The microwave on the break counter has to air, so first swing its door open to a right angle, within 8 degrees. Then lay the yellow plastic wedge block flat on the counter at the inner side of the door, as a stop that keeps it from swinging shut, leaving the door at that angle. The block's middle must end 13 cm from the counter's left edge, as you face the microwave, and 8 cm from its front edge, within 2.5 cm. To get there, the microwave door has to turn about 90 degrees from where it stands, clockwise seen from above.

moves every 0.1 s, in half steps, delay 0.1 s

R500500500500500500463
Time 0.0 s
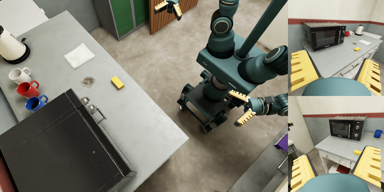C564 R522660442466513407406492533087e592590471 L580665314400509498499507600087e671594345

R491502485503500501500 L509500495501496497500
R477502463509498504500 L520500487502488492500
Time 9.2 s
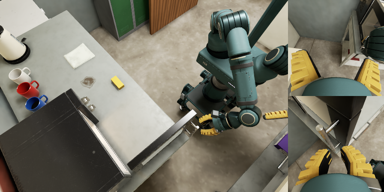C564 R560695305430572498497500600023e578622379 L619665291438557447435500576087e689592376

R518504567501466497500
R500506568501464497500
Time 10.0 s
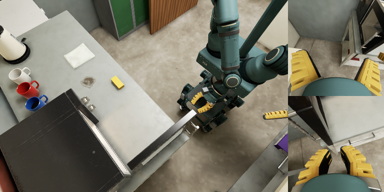C564 R555698331442573464447500585023e569603405 L619665291438557447435500576087e689592376

R449508536502470499500
R456508527502474499500
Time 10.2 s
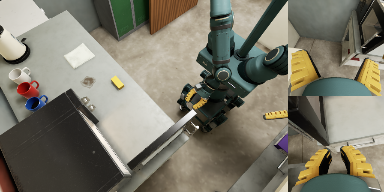C564 R549699336447574458437500578023e565602412 L619665291438557447435500576087e689592376

R471506518500482500500
hold
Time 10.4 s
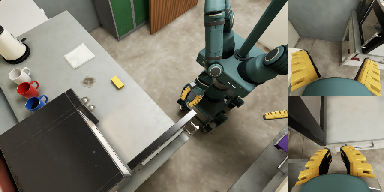C564 R545699338452574453430499572023e562601417 L619665291438557447435500576087e689592376

hold
hold
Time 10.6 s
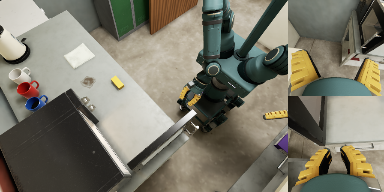C564 R544700339452574452429500571023e561601418 L619665291438557447435500576087e689592376

hold
hold
R477500512502510499540
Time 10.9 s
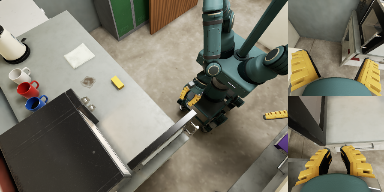C564 R544699339452574452429500571023e561601418 L619665291438557447435500576087e689592376

R452502525502520499540
R429502537499528498540
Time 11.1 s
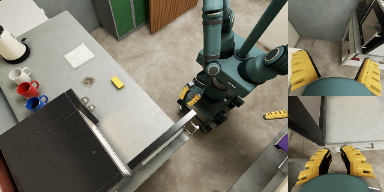C564 R543699340451574454431499573023e561601418 L619665291438557447435500576087e689592376

R415502545499534498540
R408504549502538499540
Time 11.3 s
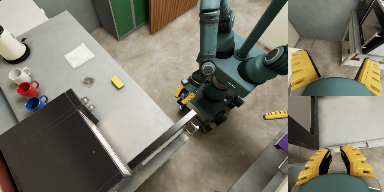C564 R535700343447574459439500579023e559601420 L619665291438557447435500576087e689592376

R407506550502538499540
R407506548500538500516
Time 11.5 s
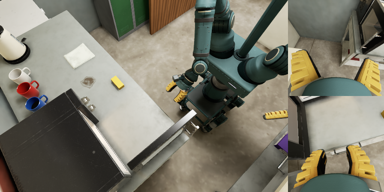C564 R523700350441575469454500589064e556602422 L619665291438557447435500576087e689592376

R407506548500538500500
R410508548502538499500
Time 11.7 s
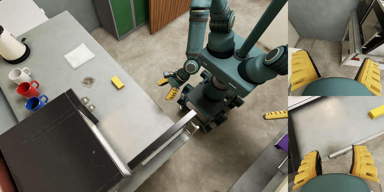C564 R515701354438575476463500593064e555602423 L619665291438557447435500576087e689592376

R408510549502538499500
R408512549500538500500
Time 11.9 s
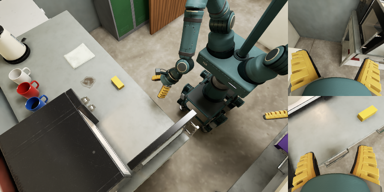C564 R503702361436576487481500598076e551605423 L619665291438557447435500576087e689592376

R408512549500538500500
R408514549500538500500
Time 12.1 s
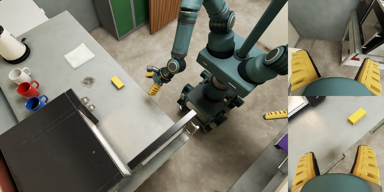C564 R496703365435576494491500600076e549606423 L619665291438557447435500576087e689592376

R412518547499536498500
R412522547499536498500
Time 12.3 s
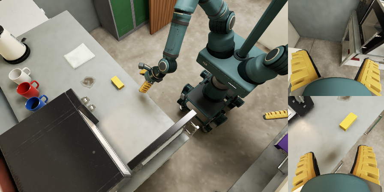C564 R485704370435576504505500600076e546609422 L619665291438557447435500576087e689592376

R412524547500538500500
R412528547500538500500
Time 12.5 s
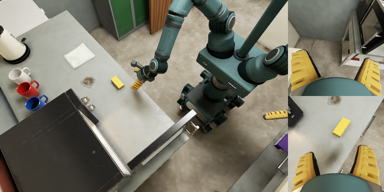C564 R476707375437577512519500598076e542613421 L619665291438557447435500576087e689592376

R415532545500536500500
R427534538500532500500
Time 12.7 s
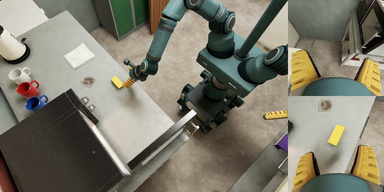C564 R466710381439577521533500594076e537618419 L619665291438557447435500576087e689592376

R438534533500528500500
R450532526500516500500
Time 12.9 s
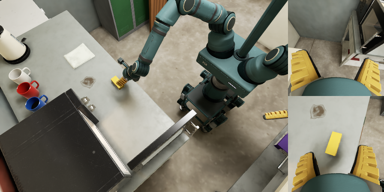C564 R456714386443577530547500588076e531627417 L619665291438557447435500576087e689592376

R463526520
R480516510
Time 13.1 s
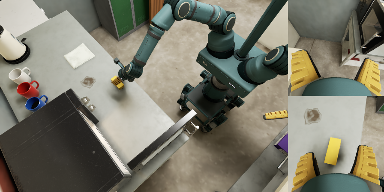C564 R452717388445577533551500586076e529629417 L619665291438557447435500576087e689592376

hold
hold
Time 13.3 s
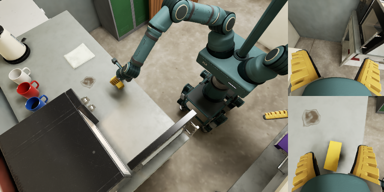C564 R450719389445577533551500586076e528631417 L619665291438557447435500576087e689592376

hold
R493514497
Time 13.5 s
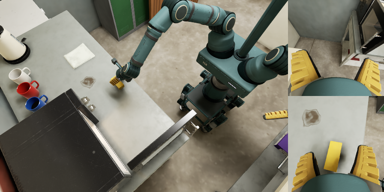C564 R450719389445577533551500586076e528631417 L619665291438557447435500576087e689592376

R489528493500498500500
R488540491
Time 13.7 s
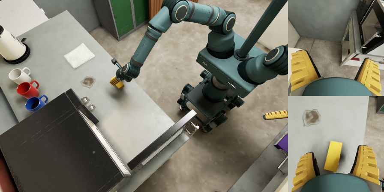C564 R449720389445577533551500586076e527632417 L619665291438557447435500576087e689592376

R489544490500498500500
R492542495
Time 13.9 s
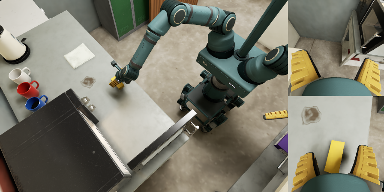C564 R448724388445577532550500586076e526635415 L619665291438557447435500576087e689592376

R496536498
R497528499
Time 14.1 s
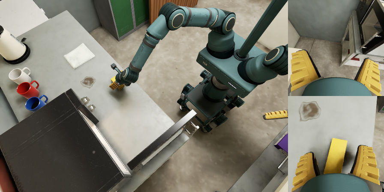C564 R447729387445577532550500587076e524639414 L619665291438557447435500576087e689592376

R500520500
R500512500
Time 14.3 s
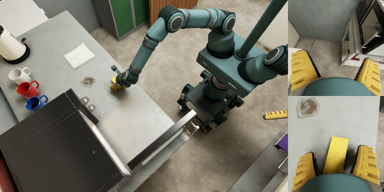C564 R446732387445577532550500587076e524641413 L619665291438557447435500576087e689592376

hold
hold
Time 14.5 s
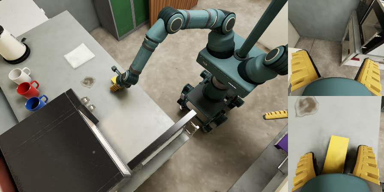C564 R446734387444577532550500587076e523642413 L619665291438557447435500576087e689592376

hold
R500498500500498500460
R500498500500498500460
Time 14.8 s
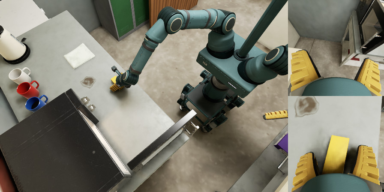C564 R446734387444577532550500587076e523642413 L619665291438557447435500576087e689592376

R500500500500500500460
R500502500500500500460
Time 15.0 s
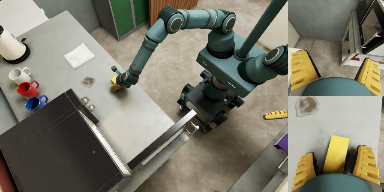C564 R446733387444577531549500587069e524642413 L619665291438557447435500576087e689592376

R500502500500500500479
hold
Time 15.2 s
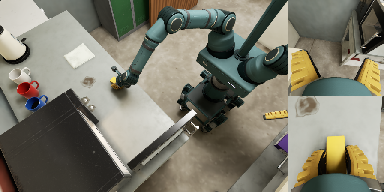C564 R446733387444577531549500587040e523642413 L619665291438557447435500576087e689592376

hold
R500502500
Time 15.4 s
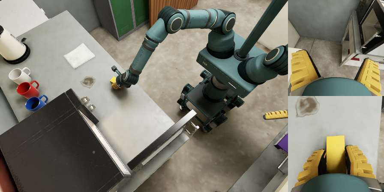C564 R446733387444577531549500587039e524642413 L619665291438557447435500576087e689592376

R502492499
R504476495500496500500
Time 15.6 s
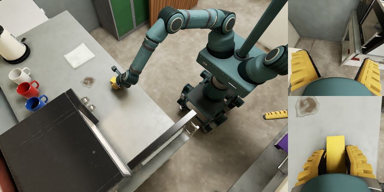C564 R446733387444577532549500587039e524642413 L619665291438557447435500576087e689592376

R509462488498488501500
R517458482500476500500
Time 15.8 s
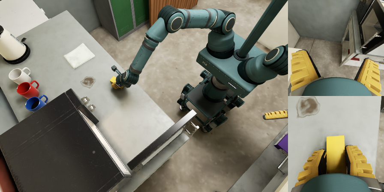C564 R447731387444577531548500588039e524640413 L619665291438557447435500576087e689592376

R520464479500470500500
R520474479500472500500
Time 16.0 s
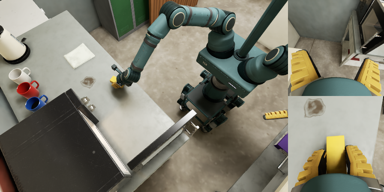C564 R449727385441577526541500591039e526635415 L619665291438557447435500576087e689592376

R514484484500480500500
R507492493
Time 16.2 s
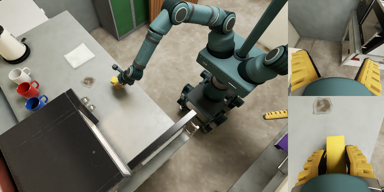C564 R451724382439577520531500595039e528632416 L619665291438557447435500576087e689592376

R501498497500498500500
hold
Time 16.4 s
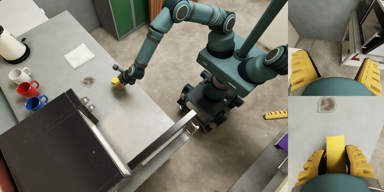C564 R452723382438577517527500596039e528630417 L619665291438557447435500576087e689592376

R500500500
R507498493500492500500
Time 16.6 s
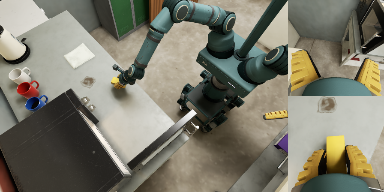C564 R451723381438577517527500596039e528630416 L619665291438557447435500576087e689592376

R517496482500478500500
R529494471500464500500
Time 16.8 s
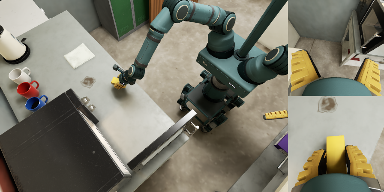C564 R452723381438577516524500597039e529630417 L619665291438557447435500576087e689592376

R537492461500454500500
R541494456500450500500
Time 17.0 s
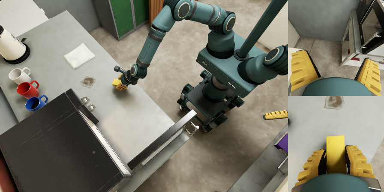C564 R455722378436577508512500599039e530627417 L619665291438557447435500576087e689592376

R543496455498448501500
R544498457500448500500
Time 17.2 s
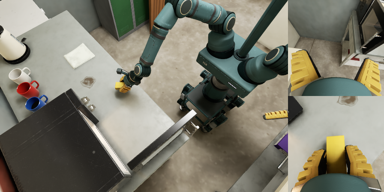C564 R459722373436576496493500600039e532625418 L619665291438557447435500576087e689592376

R544496454499446498500
R544498454499446498500
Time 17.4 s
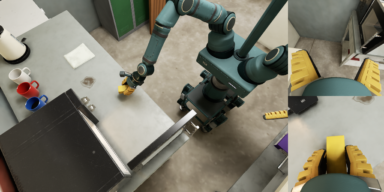C564 R464722368438576483473500596039e533623420 L619665291438557447435500576087e689592376

R543498455500446500500
R543498455500446500500
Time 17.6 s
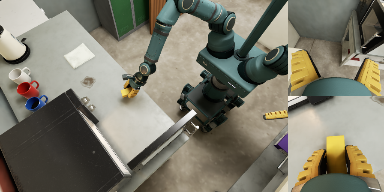C564 R469721363443577471455500589039e533622422 L619665291438557447435500576087e689592376

R543498455497448499500
R543498455500446500500
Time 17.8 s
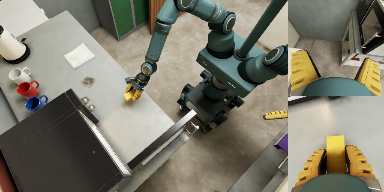C564 R474721358450577460438500578039e532622424 L619665291438557447435500576087e689592376

R541498456500446500500
R543500452499446498500
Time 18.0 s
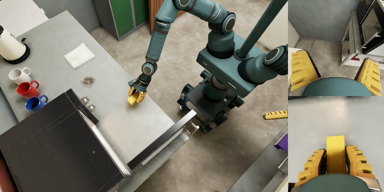C564 R478721353459577451424500564039e530623426 L619665291438557447435500576087e689592376

R543502455499448498500
R543500452498446501500
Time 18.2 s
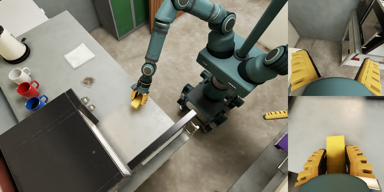C564 R483721348470577444412500548039e529624426 L619665291438557447435500576087e689592376

R543500455498446501500
R543500455500446500500
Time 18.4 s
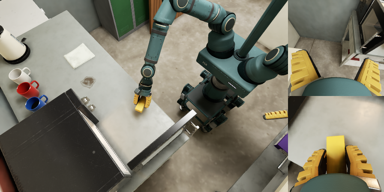C564 R488721343481577438404500529039e528626426 L619665291438557447435500576087e689592376

R543502452500446500500
R542502453500448500500e490528473
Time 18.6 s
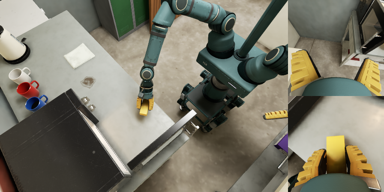C564 R492721338494577436400500509039e528628423 L619665291438557447435500576087e689592376

R542504453499448498500
R541504456499448498500
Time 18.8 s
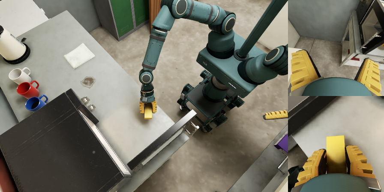C564 R498722332510577437401500484039e526632419 L619665291438557447435500576087e689592376

R541506456500448500500
R539506457500450500500
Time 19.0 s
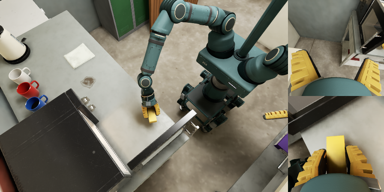C564 R501722328520576439405501470039e526634417 L619665291438557447435500576087e689592376

R536506459500456500500
R532508464500458500500
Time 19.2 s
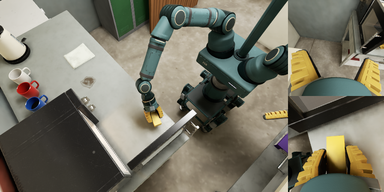C564 R506723323531577444412501452039e526638411 L619665291438557447435500576087e689592376

R529510468500462500500
R528514469500474500500
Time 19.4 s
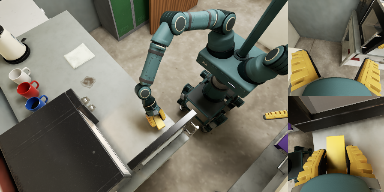C564 R509724319540577450421501439039e526643407 L619665291438557447435500576087e689592376

R528520466498486501500
R526526470
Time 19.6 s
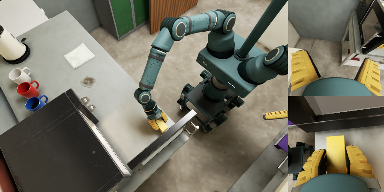C564 R512725316545577454428501431039e527647402 L619665291438557447435500576087e689592376

R517532478
R509530488
